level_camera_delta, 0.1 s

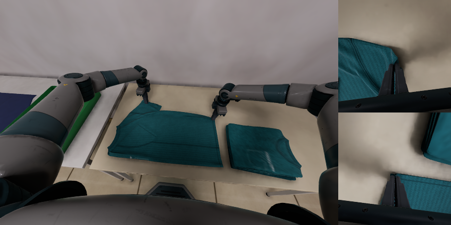R 313 684 478, 0 100 3, -9 3 -100, 3. L -178 672 627, 0 100 1, 26 -1 96, 4. Base. Head 5 52. Camera 711, 0 79 61, 100 0 0

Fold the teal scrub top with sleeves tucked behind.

R499485492503500500502 L499472484501500500502 B500500500
